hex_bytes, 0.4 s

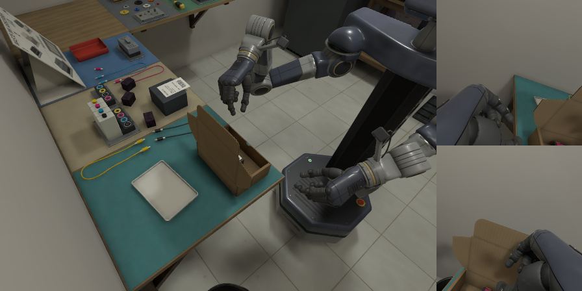R 64 504 533, 8 87 -48, -76 -26 -60, 12, tips 15 28 124, 15 66 126, 6 44 75, -10 40 66, -22 39 60. L 224 565 333, -72 53 45, 53 0 85, 13, tips 15 -27 124, 15 -65 125, 6 -44 75, -10 -40 66, -22 -40 59. Base. Camera 1562, 1 78 62, 100 -1 0

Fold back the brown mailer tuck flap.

8AC8ED75D800800800DFC8008008008008008008008008008008008008008008008B66EE8F07BF818813ED580C7CD7F97FE80A7F98017FF7F38008007F2800800800800800800
